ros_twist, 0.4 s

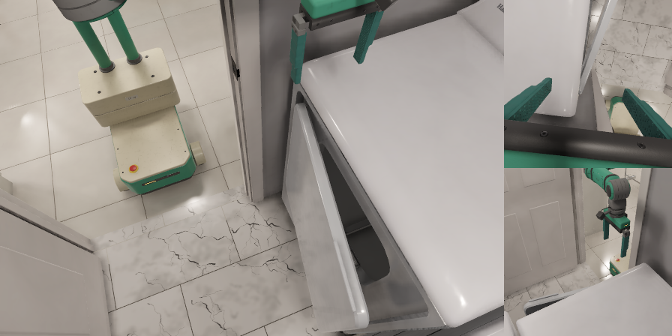R 569 522 1113, 0 0 -100, 0 -100 0, 128. Camera 970 229 1588, -45 13 -88, 35 93 -4

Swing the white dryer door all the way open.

twist: {linear: {x: 0.034, y: -0.014, z: -0.028}, angular: {x: 0.02, y: -0.07, z: -0.04}}
gripper: {position: 0.083}
